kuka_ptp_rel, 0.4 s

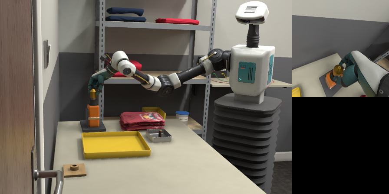R joints 45 47 73 3 -92 83, 509 -675 196, 36 -6 -93, -16 -99 0, 26, tips 15 18 124, 15 73 125, 7 44 64, -10 42 57, -22 41 52. Torso joints 290. Base. Camera 1871 411 539, -85 -48 -20, -50 86 4

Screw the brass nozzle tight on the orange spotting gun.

PTP_REL {A1 4.97, A2 3.10, A3 -5.41, A4 15.06, A5 5.77, A6 -45.80}
GRIP(27.9)
SET_thumb({thumb_x 0.5, thumb_y 1.7, thumb_z 0.0})
SET_middle({middle_x -1.0, middle_y -0.3, middle_z 5.2})
SET_ring({ring_x 0.1, ring_y 0.5, ring_z 3.1})
SET_little({little_x 0.0, little_y -0.4, little_z 2.8})
